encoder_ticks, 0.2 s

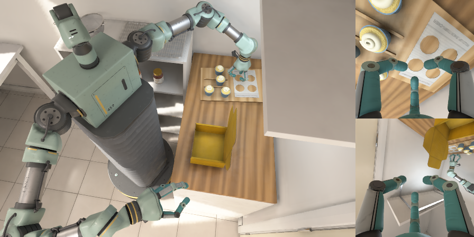R joints 64 61 -58 118 112 -39 -80, 522 -126 383, 43 84 -32, -80 52 30, 41, tips 0 -29 147, 24 14 146, -24 14 146. L joints 74 82 -102 72 118 -73 -78, 360 654 82, 2 -1 -100, -6 100 -1, 36, tips 0 29 133, 21 -12 131, -21 -12 131. Torso joints 494. Base. Camera 602 -230 1099, -31 38 -87, 79 61 -2
2779,2741,1392,3386,3317,1599,1141,41,0,-29,147,24,14,146,-24,14,146,2891,2984,892,2869,3388,1213,1165,36,0,29,133,21,-12,131,-21,-12,131,494,0,0,2048

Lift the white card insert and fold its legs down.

2777,2742,1392,3387,3317,1601,1138,44,0,-30,147,25,15,147,-25,15,147,2859,2959,885,2830,3392,1242,1144,40,0,28,133,25,-14,133,-25,-14,133,496,0,0,2048
